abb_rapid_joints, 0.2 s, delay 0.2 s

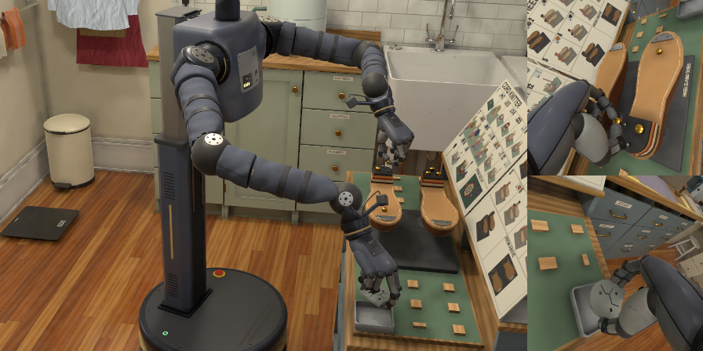R joints 61 54 -69 66 48 -53 50, 662 -475 84, 0 0 -100, 89 -46 0, 54, tips 15 11 124, 23 80 125, 7 80 125, -10 43 56, -22 42 51. L joints 81 22 -86 96 54 -65 49, 568 -27 189, 1 0 -100, -86 51 -1, 2, tips 18 -34 106, 18 -57 108, 7 -45 63, -10 -43 56, -22 -42 51. Torso joints 710. Base. Camera 877 -1618 923, -36 82 -44, 91 41 3
T_ROB_R: MoveAbsJ [61.2,53.5,-69.4,66.5,48.0,-53.4,50.0], vmax, fine, tool0;
T_ROB_R: g_MoveTo 54.4;
T_ROB_R: Set_thumb [14.7,10.7,124.4];
T_ROB_R: Set_index [23.5,80.1,125.2];
T_ROB_R: Set_middle [7.1,80.0,124.9];
T_ROB_R: Set_ring [-10.1,43.1,55.9];
T_ROB_R: Set_little [-21.8,41.7,51.4];
T_ROB_L: MoveAbsJ [80.6,22.2,-86.2,96.5,53.9,-65.0,49.4], vmax, fine, tool0;
T_ROB_L: g_MoveTo 1.9;
T_ROB_L: Set_thumb [17.5,-34.0,106.0];
T_ROB_L: Set_index [18.4,-56.6,108.2];
T_ROB_L: Set_middle [6.7,-45.2,62.9];
T_ROB_L: Set_ring [-10.0,-43.5,55.6];
T_ROB_L: Set_little [-21.9,-42.2,50.8];
Set_torso [710.0];
Set_base [0.0,0.0,0.0];

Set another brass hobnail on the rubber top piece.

T_ROB_R: g_MoveTo 39.9;
T_ROB_R: Set_thumb [16.5,35.5,120.5];
T_ROB_R: Set_index [22.5,70.1,124.1];
T_ROB_R: Set_middle [6.8,67.9,122.0];
T_ROB_R: Set_ring [-10.4,42.5,56.0];
T_ROB_R: Set_little [-21.1,40.8,52.1];
T_ROB_L: MoveAbsJ [79.7,22.1,-86.5,96.0,53.3,-64.3,49.2], vmax, fine, tool0;
T_ROB_L: g_MoveTo 0.0;
T_ROB_L: Set_thumb [17.8,-38.6,103.5];
T_ROB_L: Set_index [19.5,-49.7,104.6];
T_ROB_L: Set_middle [6.7,-44.5,62.6];
T_ROB_L: Set_ring [-10.1,-43.7,55.5];
T_ROB_L: Set_little [-21.2,-41.3,51.4];
Set_base [0.1,0.0,0.0];
